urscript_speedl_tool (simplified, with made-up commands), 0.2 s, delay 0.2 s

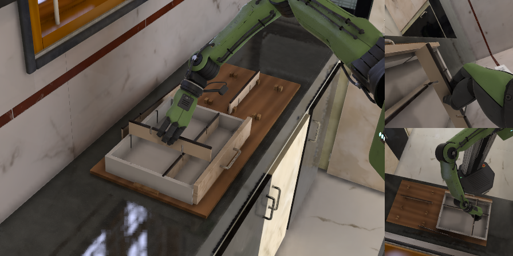R -14 912 1249, -40 91 6, -20 -2 -98, 0, tips 16 39 123, 20 55 126, 4 51 125, -13 48 121. Base. Camera 1017, 3 57 82, 100 -5 0

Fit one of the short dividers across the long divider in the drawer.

speedl(in_tool([0.001, -0.003, 0.003, 0.00, 0.00, 0.00]), a=5)
rq_move(255)
set_thumb([0.000, 0.000, 0.000])
set_index([0.000, 0.000, 0.000])
set_middle([0.000, 0.000, 0.000])
set_ring([0.000, 0.000, 0.000])
set_base([0.000, 0.000, 0.00])
